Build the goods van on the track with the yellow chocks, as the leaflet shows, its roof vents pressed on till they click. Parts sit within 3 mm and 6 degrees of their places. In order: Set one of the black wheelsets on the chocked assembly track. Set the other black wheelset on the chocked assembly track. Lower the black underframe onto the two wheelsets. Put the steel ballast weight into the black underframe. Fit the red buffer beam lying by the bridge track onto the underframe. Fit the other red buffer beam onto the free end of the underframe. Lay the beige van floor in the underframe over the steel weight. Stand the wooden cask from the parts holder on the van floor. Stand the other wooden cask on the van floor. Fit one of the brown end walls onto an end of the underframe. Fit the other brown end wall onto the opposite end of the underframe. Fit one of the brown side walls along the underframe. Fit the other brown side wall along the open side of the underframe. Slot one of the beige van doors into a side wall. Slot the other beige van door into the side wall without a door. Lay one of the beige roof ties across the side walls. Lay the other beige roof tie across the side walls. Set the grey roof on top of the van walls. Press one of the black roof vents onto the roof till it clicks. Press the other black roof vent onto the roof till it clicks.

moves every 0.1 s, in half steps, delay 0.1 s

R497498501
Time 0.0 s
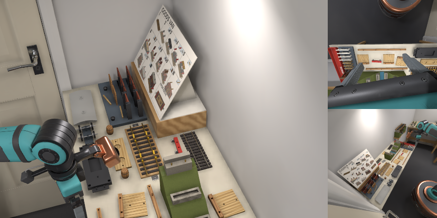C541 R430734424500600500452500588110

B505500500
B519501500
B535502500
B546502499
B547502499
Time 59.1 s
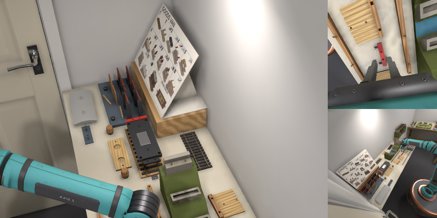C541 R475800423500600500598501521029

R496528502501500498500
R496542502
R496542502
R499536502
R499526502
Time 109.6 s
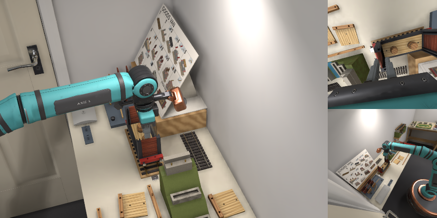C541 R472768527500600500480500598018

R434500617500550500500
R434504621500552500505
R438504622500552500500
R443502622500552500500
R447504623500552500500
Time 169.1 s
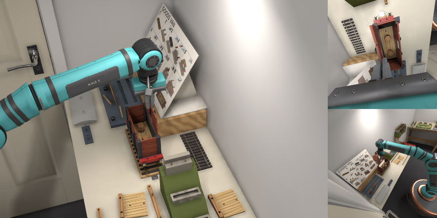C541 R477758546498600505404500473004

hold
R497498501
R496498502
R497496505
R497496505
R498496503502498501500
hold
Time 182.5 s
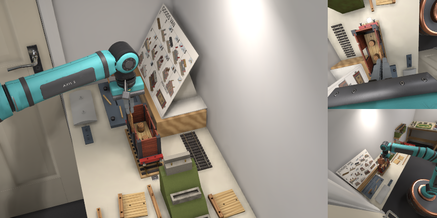C541 R459759541500600500404500471004

R498508499
hold
hold
hold
R498516499
R498536499
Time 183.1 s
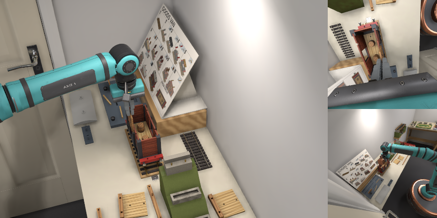C541 R459761541500600500404500471004

R497552501
R497552501
R498542499
R498530499
R498516499
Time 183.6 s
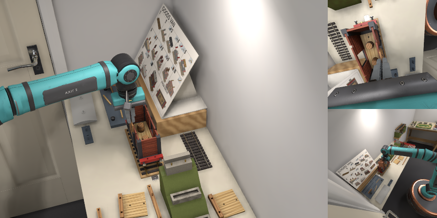C541 R459772541500600500404500471004

hold
hold
hold
R498498499500502500514
hold
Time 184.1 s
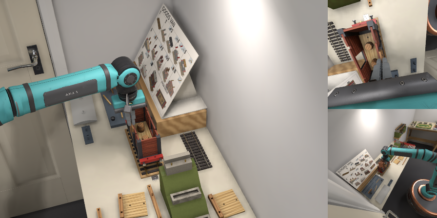C541 R459773541500600500404500472016

R498500499
hold
R496484502500502500500
R496458507500508500500
R490450527500526500500
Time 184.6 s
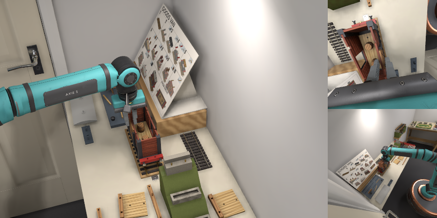C541 R459771542500600500403500474018

R483464553500554500500
R474488578500576500500
R470504590500590500500
R468510594500594500522
R468512594500596500500
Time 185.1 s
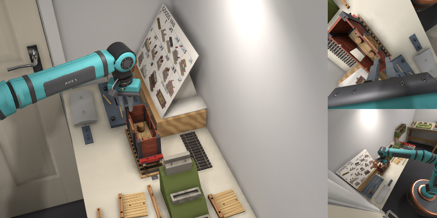C541 R454768558500600500405500530022

R467510595501596498500
R468510594501596498500
R468510594503596499500
R468512594503596499500
R470512595502594501500
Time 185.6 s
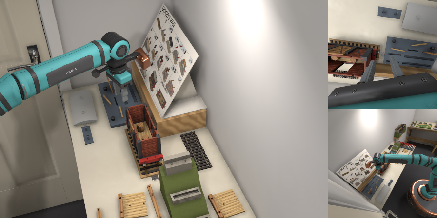C541 R447771580500600500453500588040

R468512594500594500500
R468512594500596500500
R468512594500596500500
R468510594500596500500
R471512593500596500500
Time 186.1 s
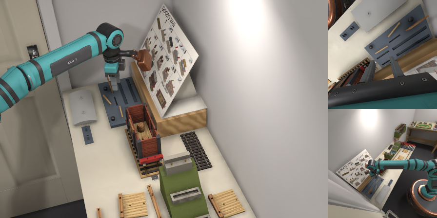C541 R440774603500600500527500596040

R468512594501596498500
R469512592501596498500
R470512590502594501500
R471512589502590501500
R477522573502576501500
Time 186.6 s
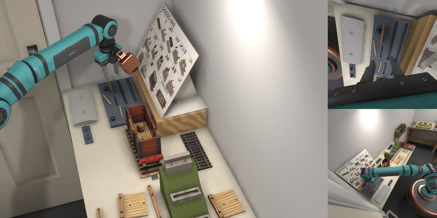C541 R433778624500600500586500552040

R481532552500554500500
R490534527500530500500
hold
R497506501502504501500
hold
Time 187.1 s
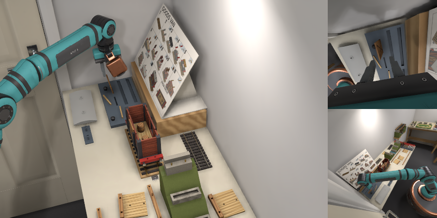C541 R431784632500600500596500528040

hold
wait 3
R500496496
hold
R500496496
hold
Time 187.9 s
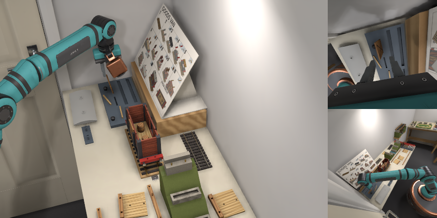C541 R431784632500600500596500528040

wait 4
R499516497
R499536494
R500546496
R500538496
R499522497
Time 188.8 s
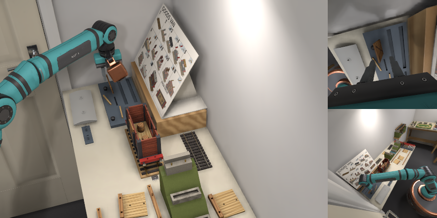C541 R431791631500600500596500528040

hold
hold
hold
R499496497500498500460
hold
hold
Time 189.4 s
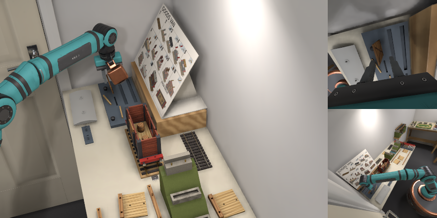C541 R431792631500600500596500528040

hold
hold
hold
hold
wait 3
R499470497
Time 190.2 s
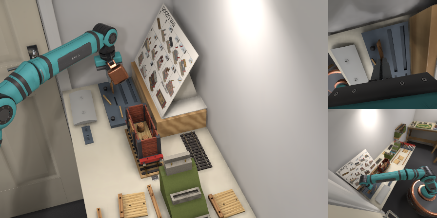C541 R431792631500600500596500529004

R500440496
R505402489
R510382478
R521376456
R533382433
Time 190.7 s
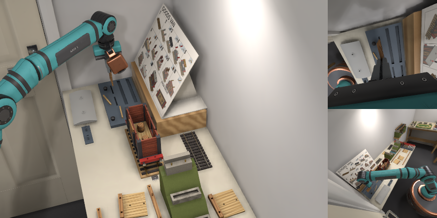C541 R433772628500600500596500528004

R548402410
R559424393
R564448382
R566464376
R567472374
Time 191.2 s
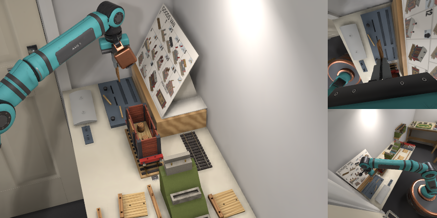C541 R446756605500600500596500529004

R567474374
R568474375498502499500
R568474375
R570476373
R570476373
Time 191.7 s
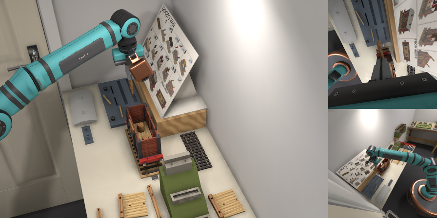C541 R462751576500600500596500528004

R568474372
R567476374
R565478377
R561486387
R544510417
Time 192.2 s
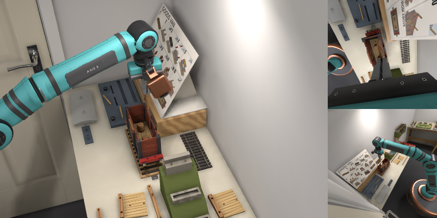C541 R478746548500600500596500528004

R524536451
R508550484
R499548497
R497530501
R497512501
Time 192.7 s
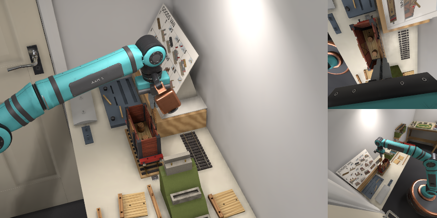C541 R481756542500600500596500528004

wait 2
R498498499
hold
R497498501
hold
R497498501
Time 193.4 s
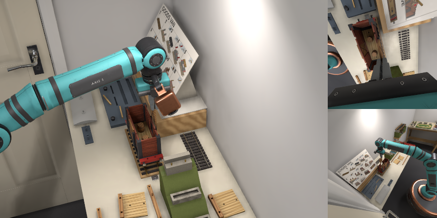C541 R481756542500600500596500528004

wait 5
R494498498
R491498496
R491500496
R492502497
R496508500
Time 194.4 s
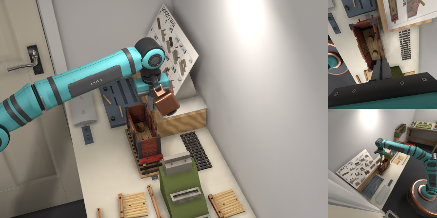C541 R480757542500600500596500528004

R497510498
R498510499
R498508499
R497510501
R498510499
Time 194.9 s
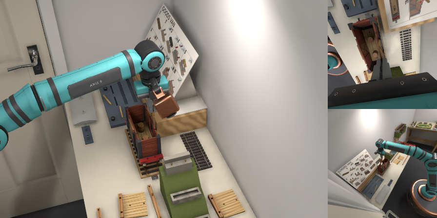C541 R480759542500600500596500528004

R498508499
hold
hold
hold
R497516498
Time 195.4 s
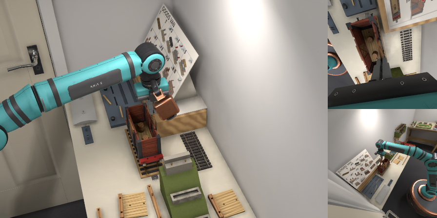C541 R480761542500600500596500528004

R498536499
R498550499
R497550501
R497542501
R497532501
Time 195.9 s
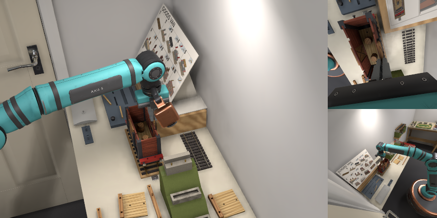C541 R480771542500600500596500528004

R498516499
hold
R498498499
hold
hold
hold
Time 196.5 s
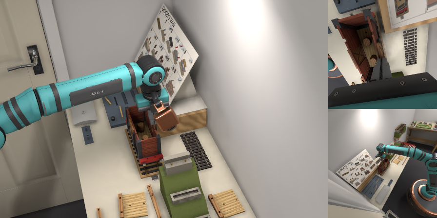C541 R480773542500600500596500528004

hold
hold
hold
R498498499500500500514
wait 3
R497494501
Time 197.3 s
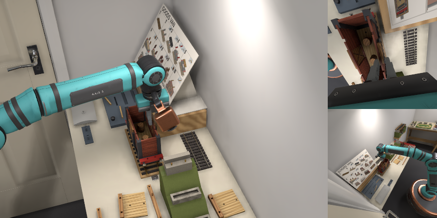C541 R480773542500600500596500528018

R495476504
R489452510500498500500
R468450539500496500500
R444468576500492500500
R425492606500490500500
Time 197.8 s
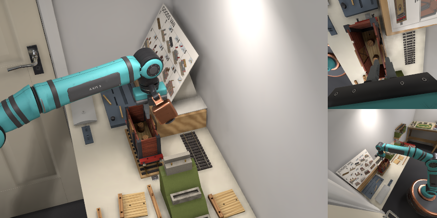C541 R475766548500600500595500530018

R418502613500488500504
R415506614502488501500
R415506614503488499500
R415508614503488499500
R416508612500488500500
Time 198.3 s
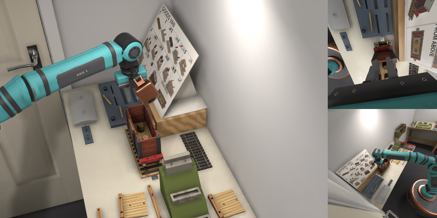C541 R456768575500600500592500539022

R418508613500488500500
R418508613502490501500
R418514613502490501500
R418524609502490501500
R425546602500488500500
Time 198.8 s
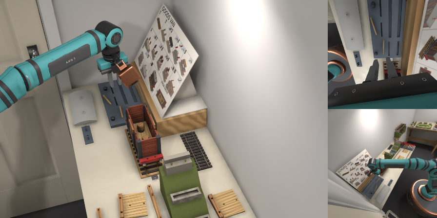C541 R437772601500600499588500547022

R433566590502490501500
R448588569502492501500
R464602548
R480600528
R487588513
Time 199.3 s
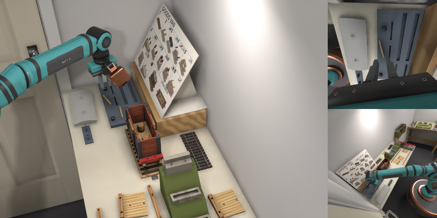C541 R426792617500600499586500551022

R494556501
R499524497500498500500
R499502497
hold
hold
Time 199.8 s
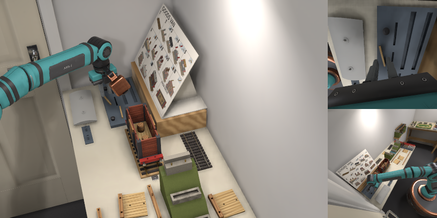C541 R426799617500600499585500552022

hold
hold
R500496496
hold
R500494496
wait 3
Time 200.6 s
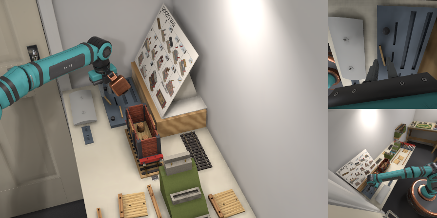C541 R426799617500600499585500552022

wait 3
R499518497
R501538498
R501548498
R500538500501502498500
R498522496
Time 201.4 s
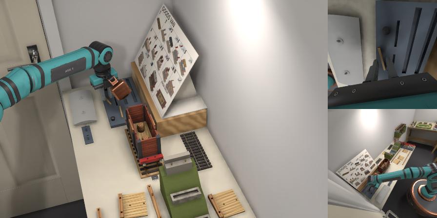C541 R426807617500600500586500552022

hold
R499498497
hold
R500498500502498501478
hold
R499498497500500500500
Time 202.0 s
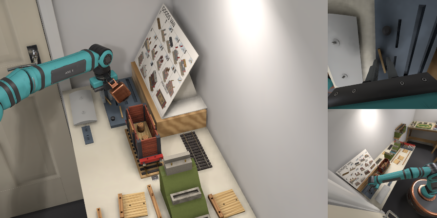C541 R426808617500600500586500552006

hold
hold
hold
R499468497
R499436497
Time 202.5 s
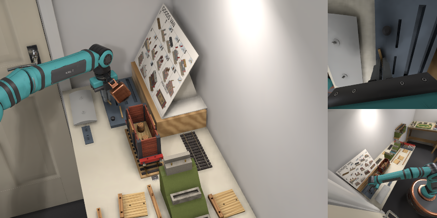C541 R426807617500600500586500552005

R503396492500498500500
R506374483500494500500
R518364464502486501500
R527370444502476501500
R540392419500466500500
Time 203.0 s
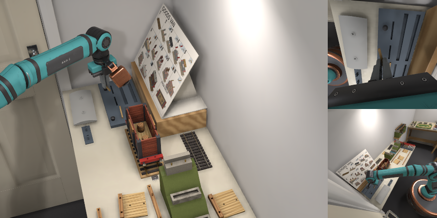C541 R429781612500600500581500558005

R552416400500458500500
R560442384500452500500
R566462376500448500500
R566478371498446499500
R567482370499444497500
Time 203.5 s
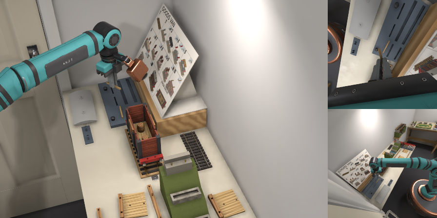C541 R443768587500600500554500584005

R567486370500444500500
R567486370500446500500
R569486371500446500500
R569488371499446497500
R567486370499444497500
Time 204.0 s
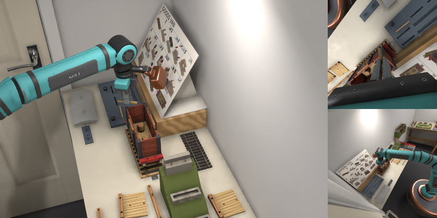C541 R459765557499600501512499599005

R566488371498446499500
R562496378500448500500
R555508393500454500500
R537526428498468499500
R517538463
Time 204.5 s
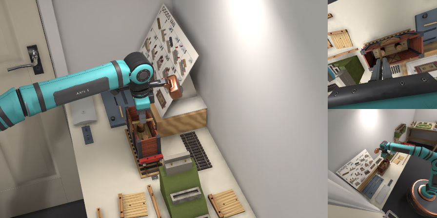C541 R472766531499600501474499597005

R503532492498496499500
hold
hold
hold
hold
hold
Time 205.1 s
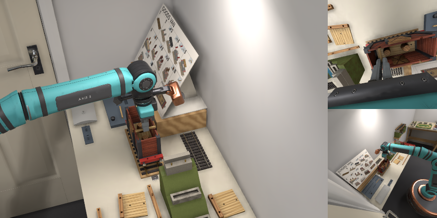C541 R473770530500600500473500596005

R496498502
hold
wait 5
R500500500
R500504500
R498508499
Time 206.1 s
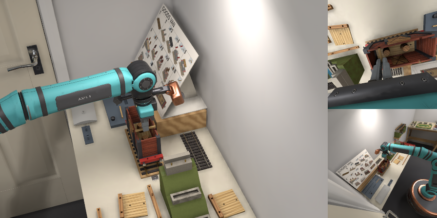C541 R473771531500600500473500596005

R498510499
R498508499
R498510499
R497510501
R496510500
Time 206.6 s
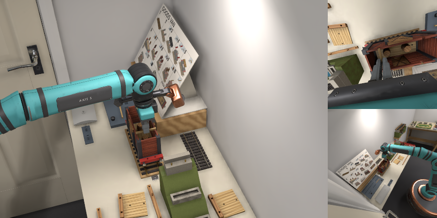C541 R473774531500600500473500596005

R497506501
hold
R498500499
hold
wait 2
R498500499500500500514
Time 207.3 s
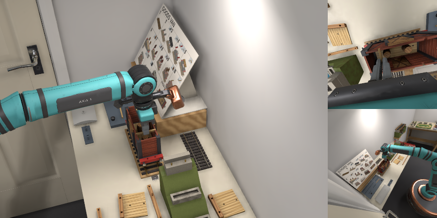C541 R473775531500600500473500596005

hold
hold
hold
R497490501
R498466503500498500500
